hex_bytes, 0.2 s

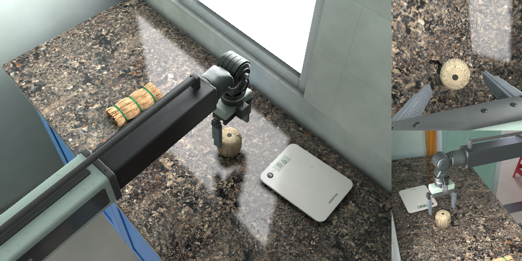R 59 1077 794, 1 100 0, 68 0 73, 110. Camera 1177, -3 80 59, 100 4 0

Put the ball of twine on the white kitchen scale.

8297F77FE800800800000
